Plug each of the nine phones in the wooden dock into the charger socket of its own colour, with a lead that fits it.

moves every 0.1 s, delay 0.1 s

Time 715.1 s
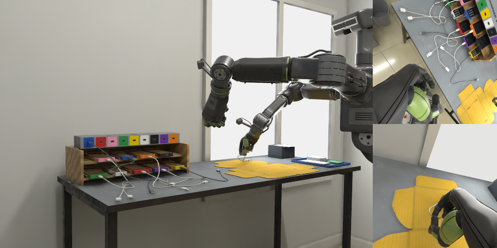C503 R576564701476597496484500599000t518538606i519551608m507545565r490542558l478541553e647481717 L534512560543541580564423505006t517468606i518438608m506457574r490460566l479461559e603477498

R504492464500496500500
R504492464500496500500
R504493464499495500500
R504493465499495500500
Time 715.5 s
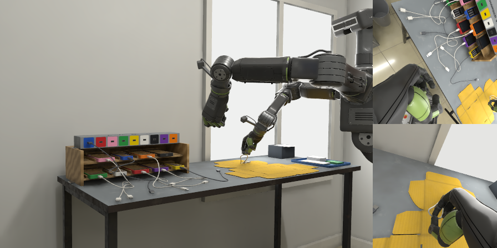C503 R578561683477597494476500597000t518538606i519551608m507545565r490542558l478541553e641479711 L534512560543541580564423505006t517468606i518438608m506457574r490460566l479461559e603477498

R503493465500495500500
R503493465500495500500
R504493465500495500500
R504493464499495500500
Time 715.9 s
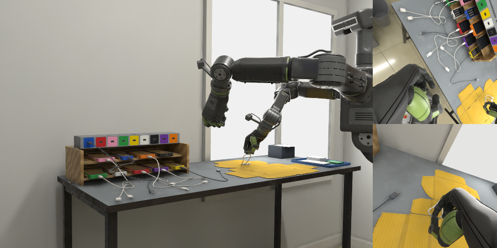C503 R579558669477597493470500595000t518538606i519551608m507545565r490542558l478541553e637479706 L534512560543541580564423505006t517468606i518438608m506457574r490460566l479461559e603477498

R504492465499495500500
R504493465500495500500
R504495466500495500500
R504498467500495500500
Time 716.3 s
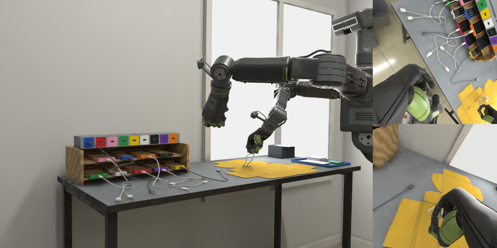C503 R580555651478597491461500592000t518538606i519551608m507545565r490542558l478541553e630478695 L534512560543541580564423505006t517468606i518438608m506457574r490460566l479461559e603477498

R504504472500496500500
R503511477499497501500
R503520483
R503528487e494524485
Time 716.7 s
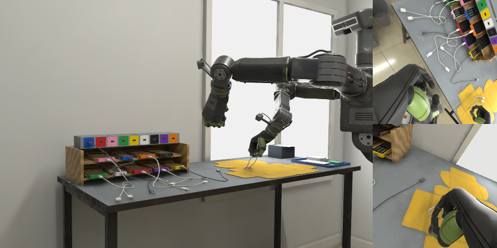C503 R581561640478597489457500590000t518538606i519551608m507545565r490542558l478541553e626483687 L534512560543541580564423505006t517468606i518438608m506457574r490460566l479461559e603477498

R502531491500500500500e498537490
R503531492e502543494
R503525495e504537495
R503518496e505529497
